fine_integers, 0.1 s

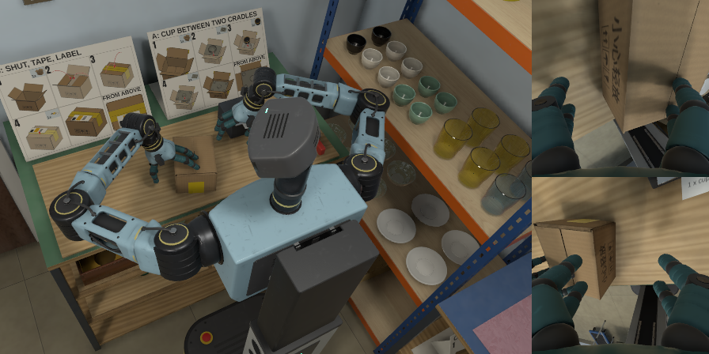R 475 -109 150, 8 32 -94, -29 -90 -33, 86, tips 19 -51 131, 19 51 131, -19 50 131, -19 -51 131. L 468 90 89, -12 -38 -92, -28 -87 40, 112, tips 19 67 131, 19 -66 131, -19 -66 131, -19 67 131. Base. Camera -367 389 1278, 47 -37 -80, -47 -87 12
47525,-10856,15047,-27746,4252,-437,8586,1871,-5104,13120,1857,5103,13119,-1857,5042,13117,-1857,-5062,13132,46837,8963,8914,27028,-4249,-849,11170,1873,6706,13080,1857,-6612,13091,-1857,-6634,13084,-1857,6744,13060,0,0,0

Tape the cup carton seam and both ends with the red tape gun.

47327,-18585,17066,-28878,3332,961,8602,1871,-5119,13118,1857,5142,13115,-1857,5075,13114,-1857,-5097,13127,46866,9066,8427,27277,-4250,-863,10198,1933,6074,13330,1857,-6604,13097,-1857,-6717,13118,-1857,5854,13355,-7,8,1
